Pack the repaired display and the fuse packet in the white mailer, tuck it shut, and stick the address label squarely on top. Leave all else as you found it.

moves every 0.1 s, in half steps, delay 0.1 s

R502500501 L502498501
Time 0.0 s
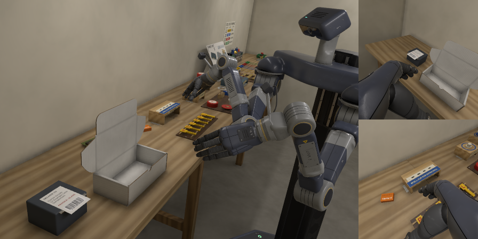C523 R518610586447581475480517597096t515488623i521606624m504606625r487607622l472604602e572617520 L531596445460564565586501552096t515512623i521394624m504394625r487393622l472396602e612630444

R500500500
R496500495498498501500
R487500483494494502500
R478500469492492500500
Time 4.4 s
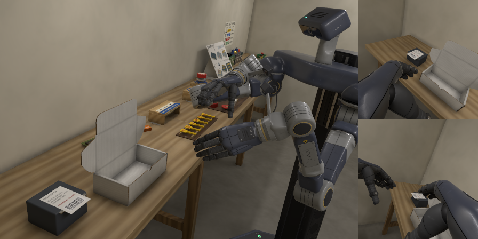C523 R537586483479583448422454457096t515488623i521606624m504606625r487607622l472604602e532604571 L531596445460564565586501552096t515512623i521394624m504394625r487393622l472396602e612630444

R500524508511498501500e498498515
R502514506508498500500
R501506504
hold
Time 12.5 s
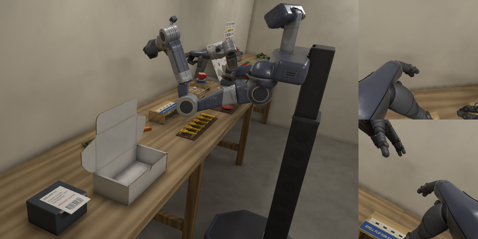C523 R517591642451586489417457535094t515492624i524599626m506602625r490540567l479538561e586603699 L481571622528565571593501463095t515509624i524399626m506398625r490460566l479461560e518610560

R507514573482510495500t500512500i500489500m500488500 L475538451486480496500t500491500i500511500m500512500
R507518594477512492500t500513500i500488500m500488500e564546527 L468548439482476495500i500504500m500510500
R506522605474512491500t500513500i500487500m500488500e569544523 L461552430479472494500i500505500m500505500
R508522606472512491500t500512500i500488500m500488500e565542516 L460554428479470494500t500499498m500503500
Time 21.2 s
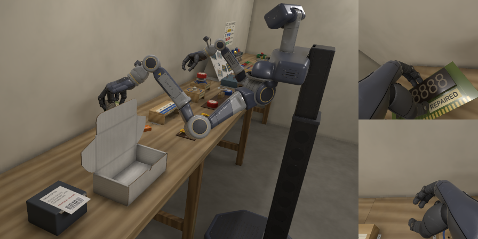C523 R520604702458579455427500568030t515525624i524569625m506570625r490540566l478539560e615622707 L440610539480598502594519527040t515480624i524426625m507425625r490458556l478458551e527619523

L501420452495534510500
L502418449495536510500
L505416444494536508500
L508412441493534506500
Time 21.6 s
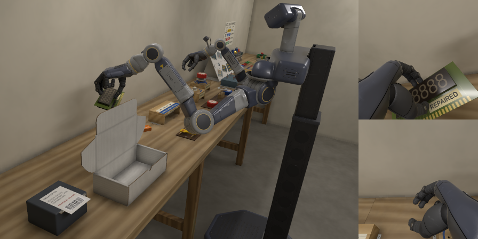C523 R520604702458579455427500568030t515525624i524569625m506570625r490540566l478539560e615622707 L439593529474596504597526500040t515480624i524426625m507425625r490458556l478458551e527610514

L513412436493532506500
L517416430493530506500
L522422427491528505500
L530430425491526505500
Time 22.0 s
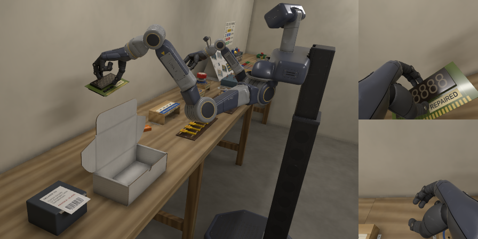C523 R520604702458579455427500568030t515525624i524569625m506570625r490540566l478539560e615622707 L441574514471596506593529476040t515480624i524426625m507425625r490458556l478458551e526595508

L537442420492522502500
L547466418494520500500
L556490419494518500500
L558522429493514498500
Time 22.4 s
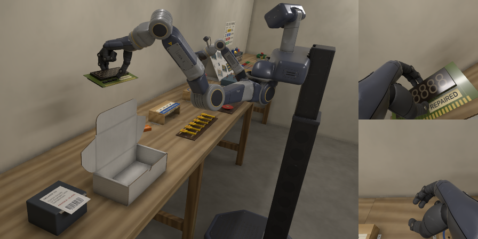C523 R520604702458579455427500568030t515525624i524569625m506570625r490540566l478539560e615622707 L450565496471596506587528459040t515480624i524426625m507425625r490458556l478458551e530581501

L560548441493512496500e533532463
L557570454494510493500
L553582468495508491500
L546590480495506491500
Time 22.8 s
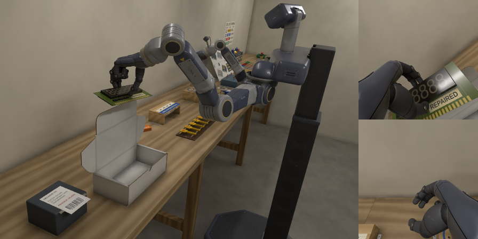C523 R520604702458579455427500568030t515525624i524569625m506570625r490540566l478539560e615622707 L462577484475597503584523450040t515480624i524426625m507425625r490458556l478458551e538587494

L542596488495502491500
L538600493497500488500
L532600497498498486500
L530600502499496484500
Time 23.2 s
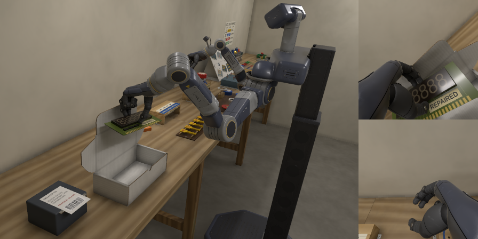C523 R520604702458579455427500568030t515525624i524569625m506570625r490540566l478539560e615622707 L470599481482598501584516449040t515480624i524426625m507425625r490458556l478458551e543605492

L524600505499494484500
L515598510499492484500e525556514
L510590512500490485500
L505566509501492489500
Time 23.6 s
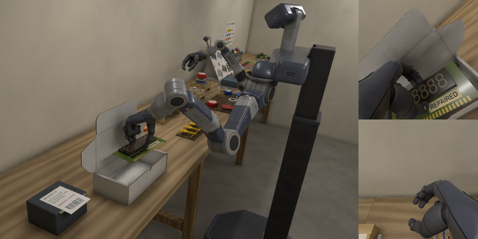C523 R520604702458579455427500568030t515525624i524569625m506570625r490540566l478539560e615622707 L475621482495600500588505453040t515480624i524426625m507425625r490458556l478458551e549619495

L500540508500494492500
L502516506
L502502501
hold
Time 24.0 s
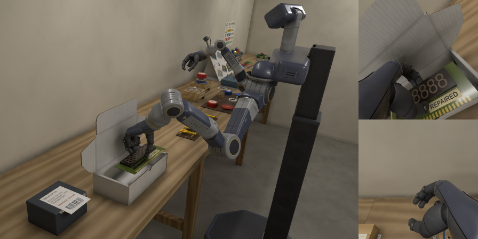C523 R520604702458579455427500568030t515525624i524569625m506570625r490540566l478539560e615622707 L475630483500600500590500456040t515480624i524426625m507425625r490458556l478458551e551624498

hold
L499500502
L495508504
L489520505
L487530506
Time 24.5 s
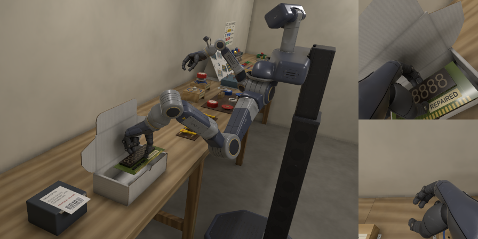C523 R520604702458579455427500568030t515525624i524569625m506570625r490540566l478539560e615622707 L474631484500600500590500457040t515480624i524426625m507425625r490458556l478458551e550625498

L490540507
L495548504
L501552502
L502552501500500500500
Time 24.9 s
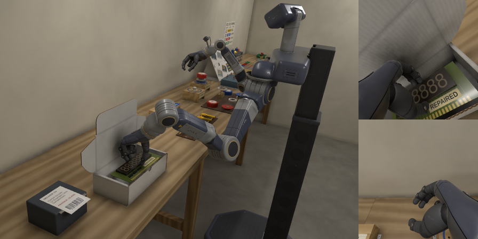C523 R520604702458579455427500568030t515525624i524569625m506570625r490540566l478539560e615622707 L471640485500600500590500456040t515480624i524426625m507425625r490458556l478458551e551628501

L502546501
L502538499
L502526499
L504516501t502490498i500506499m499503499r500499500
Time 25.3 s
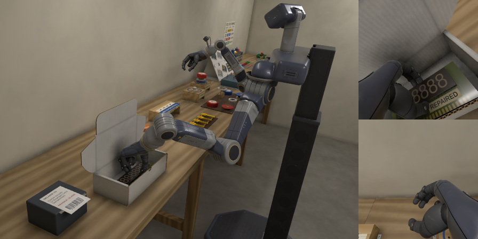C523 R520604702458579455427500568030t515525624i524569625m506570625r490540566l478539560e615622707 L471650485500600500590500456040t515480624i524426625m507425625r490458556l478458551e553633503

Lt501497500i500502500m500501500
L502500501t500501500i500499500m500499500r500501500
Lt500502500i500498500m500498500r500501500
Lt500503500i500497500m500496500
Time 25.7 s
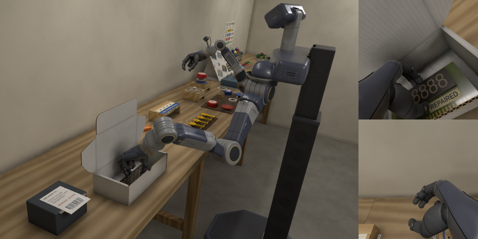C523 R520604702458579455427500568030t515525624i524569625m506570625r490540566l478539560e615622707 L472653485500600500590500456042t515482624i524426626m506425625r490458556l478458551e554634504

Lt500503500i500496500m500496500
Lt500503500m500498500
Lt500503500
Lt500503500
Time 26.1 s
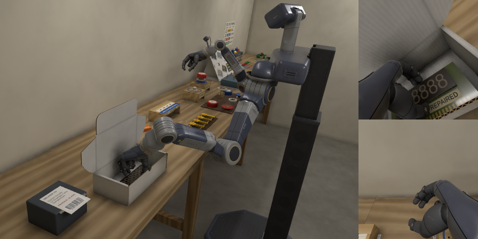C523 R520604702458579455427500568030t515525624i524569625m506570625r490540566l478539560e615622707 L471653485500600500590500456048t515484624i524422625m506421625r490458556l478458551e554634504

hold
hold
L502494499t500502500
L502484499
L501466498t500501500r500501502l500501501
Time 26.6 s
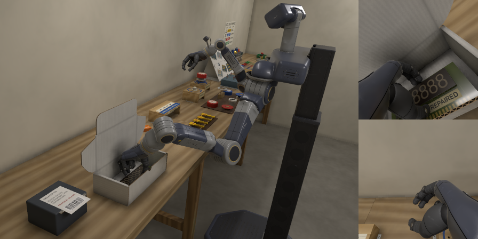C523 R520604702458579455427500568030t515525624i524569625m506570625r490540566l478539560e615622707 L471652485500600500590500456051t515487624i524421625m506421625r490458556l478458551e554634504

L504448499t500499500r500501503l500501503
L509432504501500502500r500501507l501503504
L517422510501502504500t500503500i500495500m500495500l501501506e497480482
L532418524499504511500t500504500l500500504e509496489
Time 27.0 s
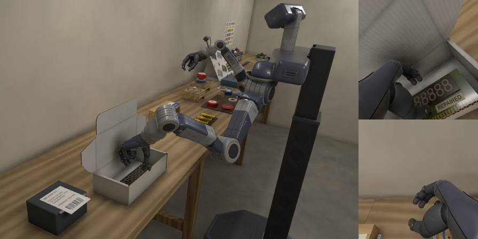C523 R520604702458579455427500568030t515525624i524569625m506570625r490540566l478539560e615622707 L472640485499600500590501456051t515486624i524421625m506421625r490460561l478461554e552630502

L545422541499504517500r500500502l500500503
L550430558498506523500r500500502l500500502
L550434571497510526500r500500502
L544438581497510526500r500500502
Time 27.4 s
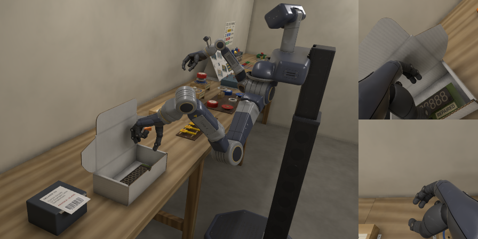C523 R520604702458579455427500568030t515525624i524569625m506570625r490540566l478539560e615622707 L481624495484599498587513452059t515490624i524416625m506416625r490460564l478461558e555633502

L539444584497510524500l501500501
L532448589497512520500e502512514
L526450590497512518500e506500498
L519456594498510515500e496494495
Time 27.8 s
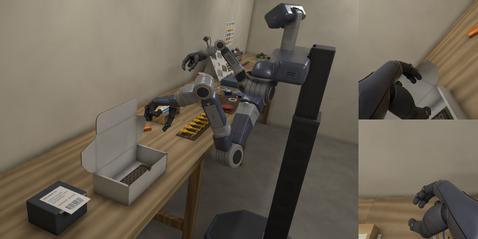C523 R520604702458579455427500568030t515525624i524569625m506570625r490540566l478539560e615622707 L488612514468595497579526445059t515490624i524416625m506416625r490460566l479461559e557637506

L512462599499510511500e478492504
L503468601498512507500
L494474602499512504500
L486486602500512500500
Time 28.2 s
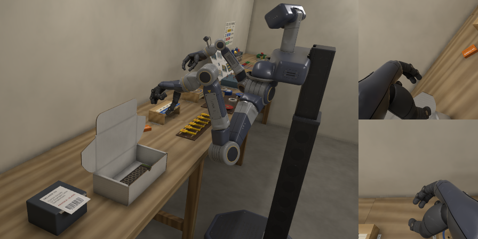C523 R520604702458579455427500568030t515525624i524569625m506570625r490540566l478539560e615622707 L489604535460592498573530438059t515490624i524416625m506416625r490460566l479461560e553635506

L479496600499510498500
L472508598500510494500
L467520595502512491500
L461534588501512489500
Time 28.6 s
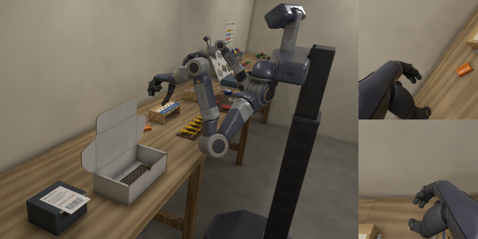C523 R520604703458579455427500568030t515525624i524569625m506570625r490540566l478539560e615622707 L484604558464593501568527433059t515490624i524416625m506416625r490460566l479461560e543632512

L460544583502510485500e477498534
L462554578503510480500
L462564569504512478500
L466574562505512476500
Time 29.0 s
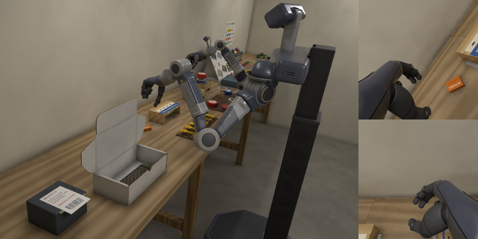C523 R520604703458579455427500568030t515525624i524569625m506570625r490540566l478539560e615622707 L475615576477597505566519427059t515490624i524416625m506416625r490460566l479461560e537631520

L471580556507510473500
L477584550508510471500
L483584542509510468500
L491580532509510468500
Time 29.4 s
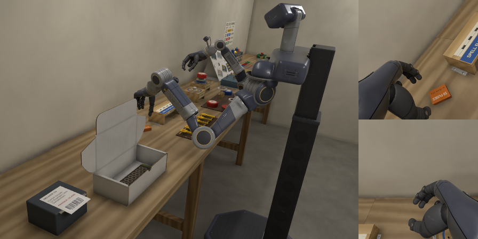C523 R520604703458579455427500568030t515525624i524569625m506570625r490540566l478539560e615622707 L470633589499599510563509422059t515490624i524416625m506416625r490460566l479461560e535633528

L494572523509508472500
L498552513506506479500
L502532506504504486500
L502514501
